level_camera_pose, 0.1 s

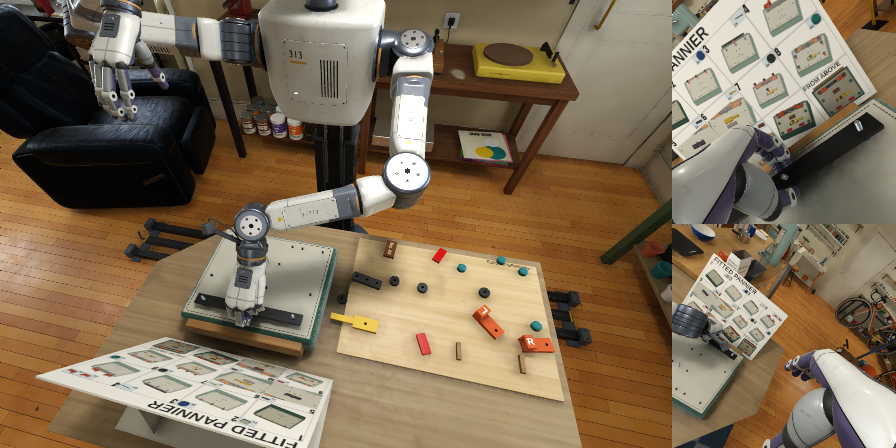R -370 321 571, 0 100 0, -21 0 -98, 96, tips 15 -12 123, 21 106 124, 4 106 125, -13 107 122, -28 104 102. L -208 686 300, 0 100 -1, 22 1 98, 19, tips 15 -31 124, 24 -65 125, 6 -65 125, -10 -43 56, -22 -42 51. Base. Camera 772, 0 78 62, 100 1 0
R407580393500600500479500402096t500500500i500500500m500500500r500500500l500500500 L448672325500600499522501598019t500500500i500500500m500500500r500500500l500500500 B500500500

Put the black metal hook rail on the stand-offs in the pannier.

L448672325500600499521501598020t500502500i500499501m500499500l501501501
